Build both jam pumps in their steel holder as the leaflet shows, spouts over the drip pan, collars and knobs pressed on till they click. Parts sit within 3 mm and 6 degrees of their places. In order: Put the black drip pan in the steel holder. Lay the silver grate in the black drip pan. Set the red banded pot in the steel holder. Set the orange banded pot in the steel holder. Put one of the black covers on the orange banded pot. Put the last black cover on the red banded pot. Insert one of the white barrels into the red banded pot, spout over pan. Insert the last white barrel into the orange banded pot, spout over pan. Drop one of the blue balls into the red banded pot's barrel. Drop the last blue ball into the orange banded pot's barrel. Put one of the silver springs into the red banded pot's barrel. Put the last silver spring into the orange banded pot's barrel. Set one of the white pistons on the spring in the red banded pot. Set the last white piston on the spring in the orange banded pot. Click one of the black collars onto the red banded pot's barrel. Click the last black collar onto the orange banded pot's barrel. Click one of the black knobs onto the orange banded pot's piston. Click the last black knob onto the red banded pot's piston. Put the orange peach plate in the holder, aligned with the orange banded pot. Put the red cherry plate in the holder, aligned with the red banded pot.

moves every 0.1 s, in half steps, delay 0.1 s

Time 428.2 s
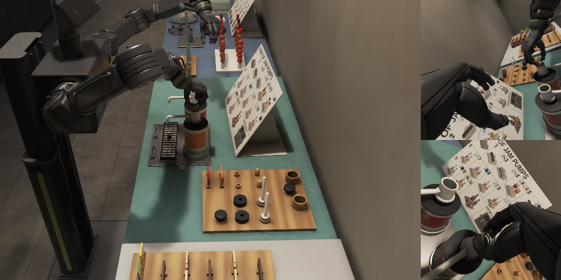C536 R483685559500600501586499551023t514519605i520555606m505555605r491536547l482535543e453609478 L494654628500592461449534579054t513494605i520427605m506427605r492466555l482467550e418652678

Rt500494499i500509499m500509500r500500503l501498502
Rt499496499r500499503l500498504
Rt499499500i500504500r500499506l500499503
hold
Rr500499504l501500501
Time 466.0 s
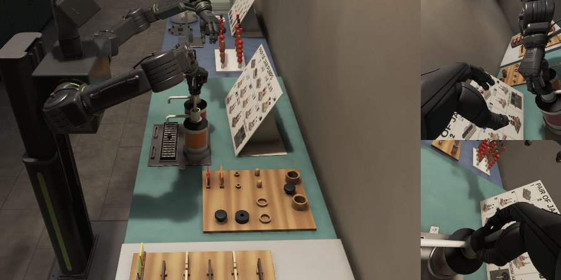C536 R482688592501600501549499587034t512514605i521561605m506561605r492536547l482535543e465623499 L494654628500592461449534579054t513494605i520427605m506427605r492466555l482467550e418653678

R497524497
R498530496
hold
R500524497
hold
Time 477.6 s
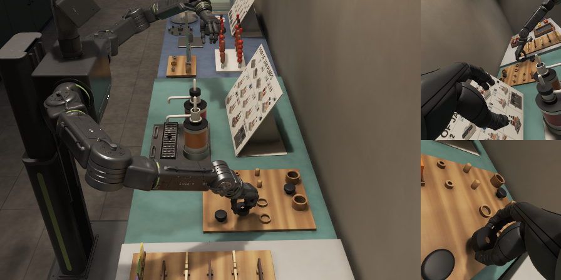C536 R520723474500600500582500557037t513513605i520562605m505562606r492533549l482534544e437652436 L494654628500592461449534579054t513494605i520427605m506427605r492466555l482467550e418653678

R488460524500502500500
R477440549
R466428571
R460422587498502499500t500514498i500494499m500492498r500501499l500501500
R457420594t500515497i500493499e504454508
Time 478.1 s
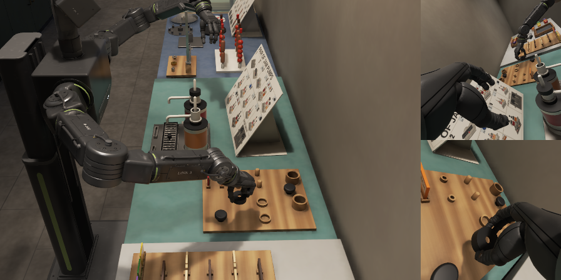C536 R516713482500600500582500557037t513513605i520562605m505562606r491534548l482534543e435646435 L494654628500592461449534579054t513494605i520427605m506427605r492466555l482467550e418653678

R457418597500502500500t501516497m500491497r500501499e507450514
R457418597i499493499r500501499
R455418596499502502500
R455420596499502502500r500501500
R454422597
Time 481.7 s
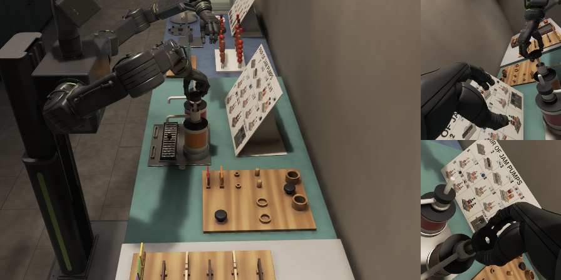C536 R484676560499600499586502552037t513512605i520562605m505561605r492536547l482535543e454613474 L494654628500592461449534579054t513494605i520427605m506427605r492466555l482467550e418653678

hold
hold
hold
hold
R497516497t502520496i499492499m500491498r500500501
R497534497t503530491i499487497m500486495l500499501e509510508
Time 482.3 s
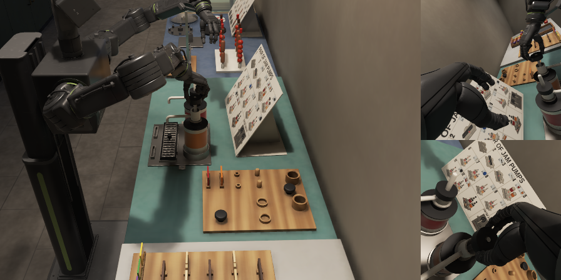C536 R484678560499600499586502552037t513512605i520562605m505561605r492536547l482535543e455614475 L494654628500592461449534579054t513494605i520427605m506427605r492466555l482467550e418653678

R497546497t503532490i498485496m500484494
R497544497500502500500t503532490i498483496m500483494r500500499
R497536497m500482494l500500499
R497530497
R497526497m500483494
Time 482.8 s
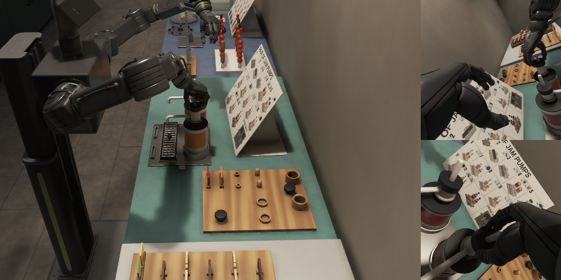C536 R483687559499600499586502551035t514514605i520562605m505561605r492536547l481535543e458617476 L494654628500592461449534579054t513494605i520427605m506427605r492466555l482467550e418653678

R497524497
R497524497
R498528499t502537487i498482495m500482493
R498528499t503540484i498479494m499480492
Rt504544481i497478493m499478491
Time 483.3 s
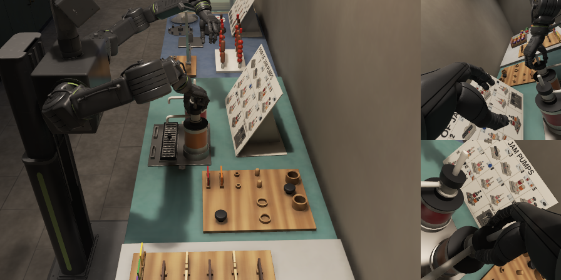C536 R483690560500600499586501551035t514514605i520561605m505561605r492536547l481535543e459619477 L494654628500592461449534579054t513494605i520427605m506427605r492466555l482467550e418653678

hold
hold
hold
R498500496t504541484i498480494m502480493
R498486496t503536487i499483495m502483494
R498486496t503532490i499485496m501484495
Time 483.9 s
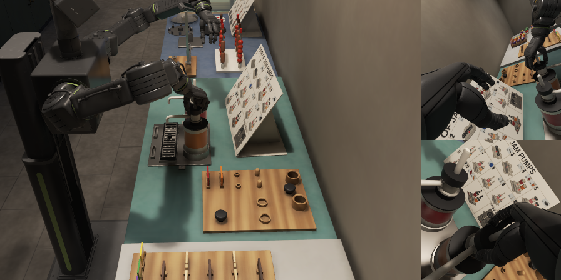C536 R483690560499600499586501551034t513514605i520561605m504560605r492536547l481535543e459619477 L494654628500592461449534579054t513494605i520427605m506427605r492466555l482467550e418653678

Rt502529492i498486497m500485495
Rt502521495i498490498m500488496l500501500
Rt501518496i498491498m500490497
Rt501517497i498491498
Ri498492498l501500500
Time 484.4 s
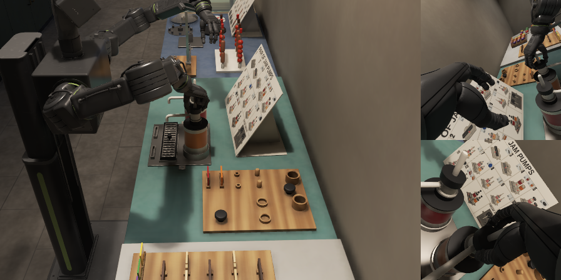C536 R483689559499600499586501551035t513513604i520561606m504561605r492536547l481535543e458619476 L494654628500592461449534579054t513494605i520427605m506427605r492466555l482467550e418653678

Rt501517497m501491497
hold
hold
R497498497501504498500t501517497e499494504
R495500496503508497500
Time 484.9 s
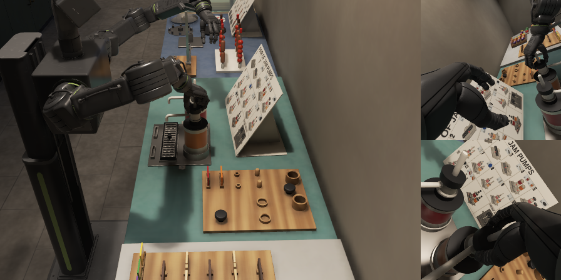C536 R483689559499600499586501551036t514512605i520561605m505560605r492536547l482535543e458619476 L494654628500592461449534579054t513494605i520427605m506427605r492466555l482467550e418653678

R495502496i499493499
R497506497500504497500
hold
hold
hold
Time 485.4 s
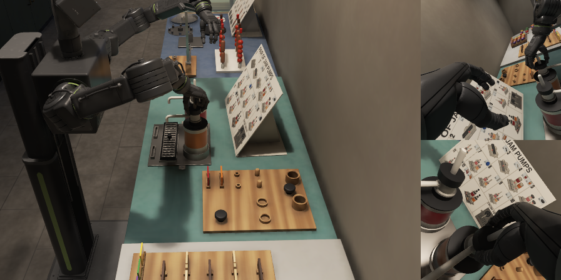C536 R483690559501600499588500548036t514512605i520561606m505561605r492536547l482535543e458618477 L494654628500592461449534579054t513494605i520427605m506427605r492466555l482467550e418653678

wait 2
Rt500508499i500496499m500496499
Rt500499500i500499500m500499500
R497500497i500501500m500501500
Rt500499500i499502500m500502500
Rt500499500i500503500m500503500
Rt500498500i500503500m500503500
Rt500493500i500509500m500509500r500499503l500499503
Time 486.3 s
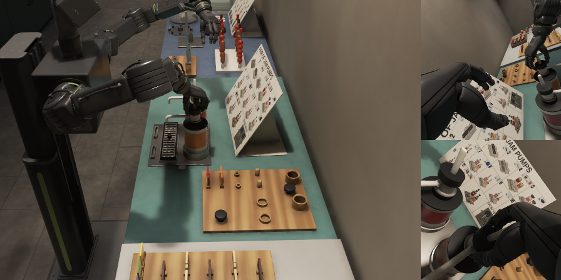C536 R483690559501600499588500548041t514510605i520564606m505564606r492536547l482535543e459618477 L494654628500592461449534579054t513494605i520427605m506427605r492466555l482467550e418652678

Rt499495500i500509500m500509500
Rt499498500r500498506l501498505
Rr500500503l500499503
Rr500500503l500500502
Rr500500502l500500501
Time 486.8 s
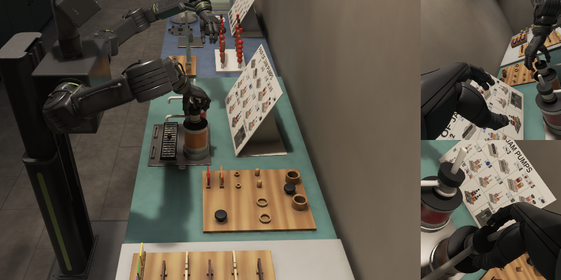C536 R483690559501600499588500548055t513505605i520573606m505573606r492535553l482534548e459618477 L494654628500592461449534579054t513494605i520427605m506427605r492466555l482467550e418653678

Rl500500501
Rl500500501
R498486499r500500501l500500501
R497464497
R497442497r500499501l501499501
R497428497
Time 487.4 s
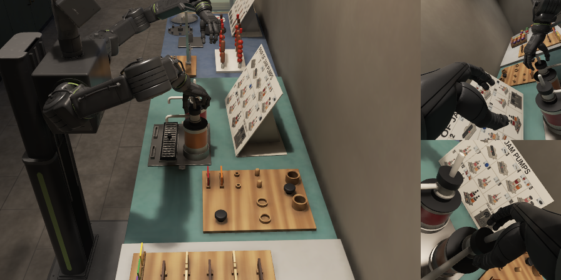C536 R483685559501600499588500548055t513505605i520573606m505573606r492534555l482533550e457616476 L494654628500592461449534579054t513494605i520427605m506427605r492466555l482467550e418653678

R502432486e473470480
R508448462
R514480434500498500500
R519516406
R524542392502496501500e471546404
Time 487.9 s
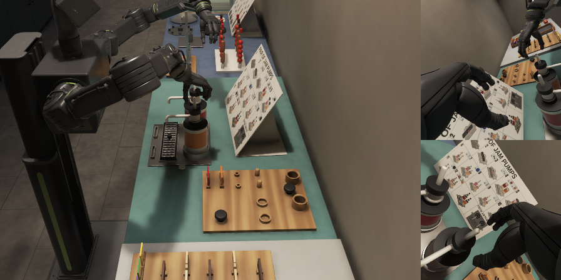C536 R485677550501600499587500549055t513505605i520573606m505573606r492533555l482532550e451614466 L494654628500592461449534579054t513494605i520427605m506427605r492466555l482467550e418653678

R526556386500496500500e467554403
R525560384500496500500e461558409
R523560386500496500500e455560411
R523560386500496500500e451560419
R525560384500496500500
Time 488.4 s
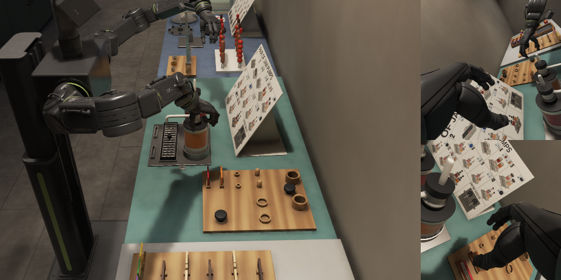C536 R491689528500600500586499551055t513505605i520573606m505573606r492533555l482532550e444624449 L494654628500592461449534579054t513494605i520427605m506427605r492466555l482467550e418653678

R526560386500496500500e448570435
R526562386499496502500e447568442
R526560386498496499500e446570449
R526560383498496499500e447562457
R526560383498496499500
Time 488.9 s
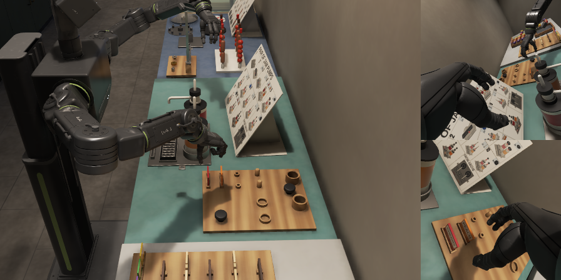C536 R497703501500600500584500554055t513505605i520573606m505573606r492533555l482532550e430642433 L494654628500592461449534579054t513494605i520427605m506427605r492466555l482467550e418653678

R525560384
R526558386500496500500
R525558390
R522556406
R513554435498498499500
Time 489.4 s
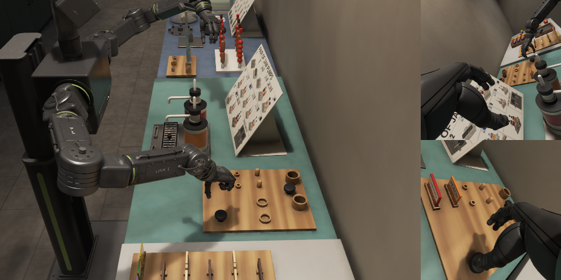C536 R502715479500600501582500557055t513505605i520573606m505573606r492533555l482532550e423648429 L494654628500592461449534579054t513494605i520427605m506427605r492466555l482467550e418653678

R507544464
hold
hold
hold
hold
hold
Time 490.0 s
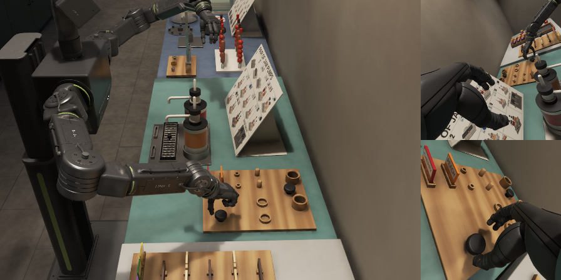C536 R504722473500600500582500557055t513505605i520573606m505573606r492533555l482532550e423651428 L494654628500592461449534579054t513494605i520427605m506427605r492466555l482467550e418653678

hold
R497498503
hold
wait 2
R497514500t500502500i499498500m500497500
R496528499497500500500t500504500i499496500m500495500
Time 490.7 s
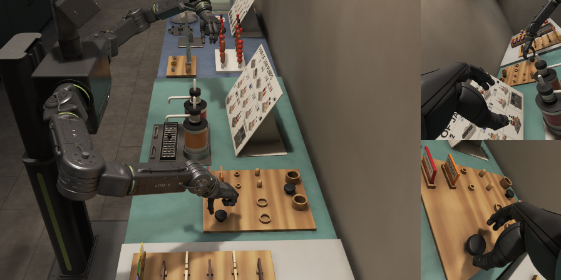C536 R504722473500600500582500557054t513506605i520573606m505572606r492533555l482532550e423651429 L494654628500592461449534579054t513494605i520427605m506427605r492466555l482467550e418653678

R496540499t500504500i500496500m500495500
R497540500t500504500i500496500m500495500
R497528500500500500500t500504500i500496500m501495500
Rt500504500i500495500m501494500
Rt500504500i500495500m500494500
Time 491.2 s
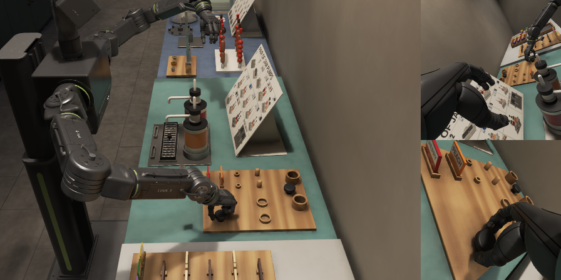C536 R504729473500600499582501557042t513511605i520567606m505565606r492533555l482532550e425653429 L494654628500592461449534579054t513494605i520427605m506427605r492466555l482467550e418653678

Rt499504500i500495500m500494500
Rt499504500i500494500m500494500
Rt499500500i500494500m500499500
Ri500494500
Rt500502500i500499500m500497499
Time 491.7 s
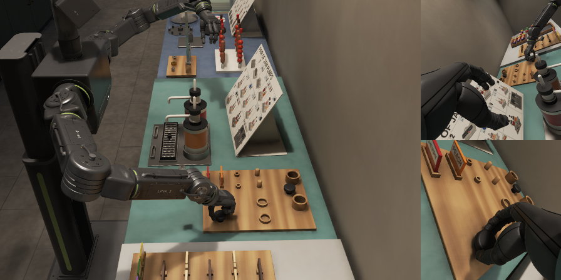C536 R504729473500600499582501557033t512513605i520558606m505560606r492533555l482532550e425653429 L494654628500592461449534579054t513494605i520427605m506427605r492466555l482467550e418653678

Rt501509499i500497499m500494498
R500496500t502515497i499495498m500493497r500500498l500500498
R499482502t502518496i499493498m499492497
R499464502r500500497l501500498
R497452500i499492498m500491498l501501498
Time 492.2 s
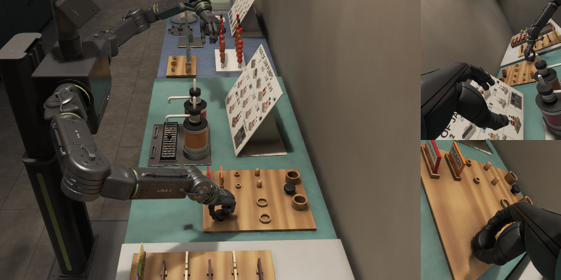C536 R504727473500600499582500557030t513515604i520558605m505558605r492533553l482532548e424652429 L494654628500592461449534579054t513494605i520427605m506427605r492466555l482467550e418653678

R497452500t501516497r500500498
R497466500m500491497r500500498l500500498
hold
Rr500500498l500500498
hold
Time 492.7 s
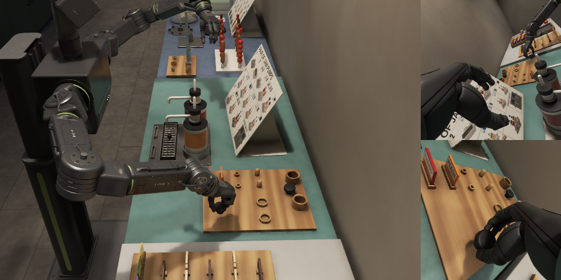C536 R504721473500600499582500557030t513515605i520558605m505558606r492533550l482533545e422651428 L494654628500592461449534579054t513494605i520427605m506427605r492466555l482467550e418653678

Rr500501498l500501498
R499496502
R495480512
R491462529r499501499l500501499
R484442560500502500500
R477432588
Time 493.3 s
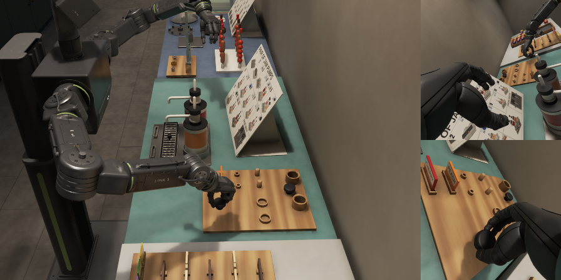C536 R503716478500600499582501557030t513515605i520558605m505558606r491535548l482535543e422650428 L494654627500592461449534579054t513494605i520427605m506427605r492466555l482467550e418653678

R473426606500502500500
R469426613500502500500t500516496r500501499
R471424614
R471424614503502500500e551454533
R469426613502504501500
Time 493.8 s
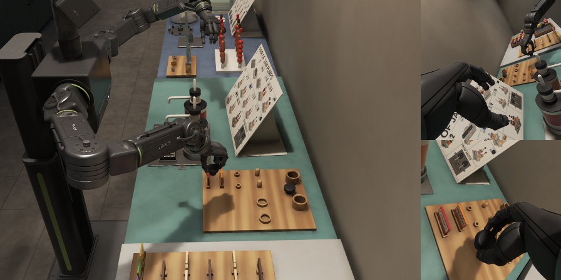C536 R497700501500600499583500555030t512515604i520558605m505558605r491536547l482535543e429644432 L494654628500592461449534579054t513494605i520427605m506427605r492466555l482467550e418653678

R469426613
R469426613
R469424613501502498500
R468424615e558436573
R468426615501502498500e555432581
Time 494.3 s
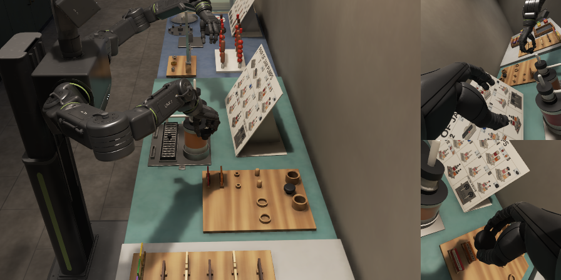C536 R491683526500600499585500553030t512515604i520558605m505558605r491536547l482535543e442631444 L494654628500592461449534579054t513494605i520427605m506427605r492466555l482467550e418653678

R470430616502502501500e551432591
R470434616502502501500e546436597
R468436617502502501500
R469442613
R475466589
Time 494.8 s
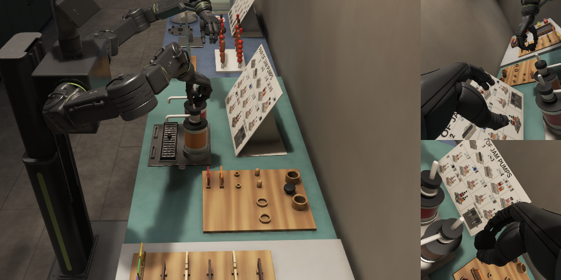C536 R485669552500600499585501552030t512515604i520558605m505558605r491536547l482535543e452617465 L494654628500592461449534579054t513494605i520427605m506427605r492466555l482467550e418653678

R482490561501502498500
R490502531
hold
R497500500
hold
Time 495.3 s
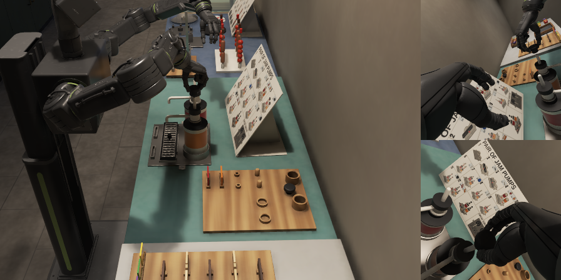C536 R483668560500600499586500551030t512515604i520558605m505558605r491536547l482535543e455615473 L494654628500592461449534579054t513494605i520427605m506427605r492466555l482467550e418653678

Rt502517497
hold
hold
hold
R498500496
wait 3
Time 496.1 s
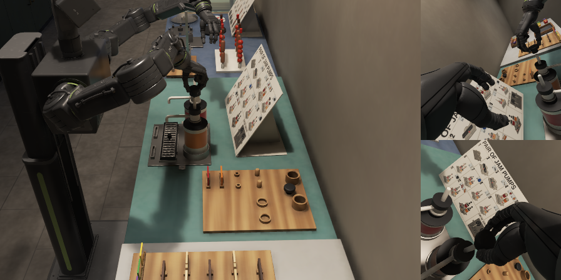C536 R483668560500600499586500551030t512515604i520558605m505558605r491536547l482535543e455615473 L494654628500592461449534579054t513494605i520427605m506427605r492466555l482467550e418653678

R497506497498500499500
R495514496
R495518496497498500500
R497516497
R498514496
R498512499
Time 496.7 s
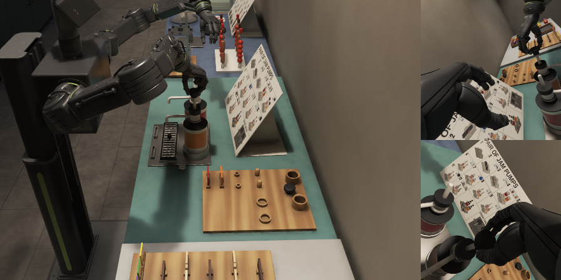C536 R483671560500600498586501552030t512515604i520558605m505558605r491536547l482535543e455616473 L494654628500592461449534579054t513494605i520427605m506427605r492466555l482467550e418653678

R497508497
R497504497
hold
hold
hold
